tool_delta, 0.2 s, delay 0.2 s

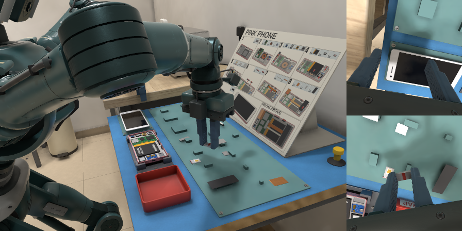R 58 314 547, 1 100 0, 75 -1 -66, 21. L -141 302 899, 0 100 1, 31 0 -95, 66. Base. Camera 376, -3 40 92, 100 9 0

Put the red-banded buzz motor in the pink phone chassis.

R457416510501500545496 L500500500 B500500500
